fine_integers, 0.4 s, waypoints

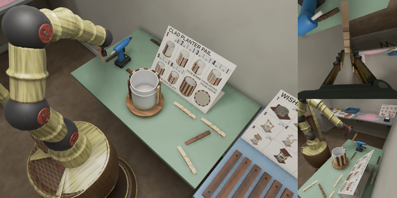R 490 388 218, 27 76 -58, -94 34 1, 19. Base. Camera 23 -472 1001, 40 38 -83, 69 -72 0
49020,38758,21781,-13020,18734,6781,1850,0,0,0

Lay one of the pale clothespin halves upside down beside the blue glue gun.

47423,38535,16326,-10459,14777,9099,1745,-1,-2,0
